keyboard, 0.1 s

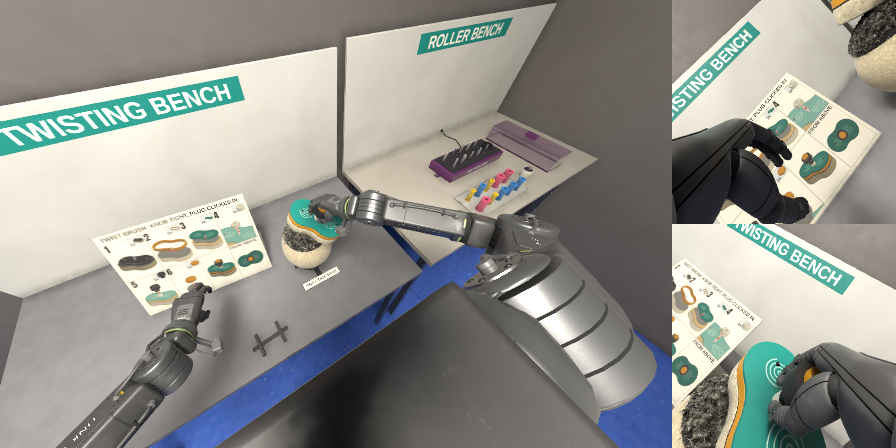R -53 517 427, -38 92 11, -65 -35 68, 19, tips 14 32 102, 18 65 106, 4 62 104, -10 67 102, -23 70 92. L -344 599 205, -17 90 40, 16 43 -89, 41, tips 12 -12 104, 20 -66 106, 5 -67 105, -8 -34 55, -18 -33 50. Base. Head -31 52. Camera 791, 0 79 62, 100 0 0

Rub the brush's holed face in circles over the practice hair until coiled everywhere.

R> d8 f4 s7 k1 x15 ring 0 -1 1
